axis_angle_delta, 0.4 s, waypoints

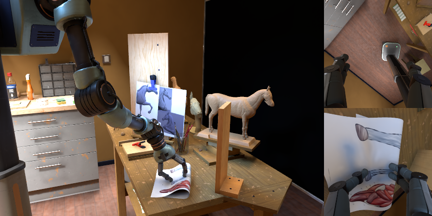R 320 -490 810, 19 -42 -89, 36 -81 46, 46, tips 0 -31 145, 12 32 146, -12 31 146. L 313 328 1377, 0 0 -100, 0 -100 0, 126, tips 0 75 145, 12 -74 147, -12 -74 147. Camera -561 -846 1353, 87 42 -25, 43 -90 -1

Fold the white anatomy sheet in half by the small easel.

right position: 0.0 -0.4 -0.2; rotation: -0.64 -0.77 0.00 0.5; gripper: 7.9; thumb: 0.0 -2.7 -0.1; index: 0.0 0.8 0.1; middle: 0.0 0.5 0.0
left position: 0.1 -0.1 0.0; rotation: 0.99 -0.09 -0.05 0.1
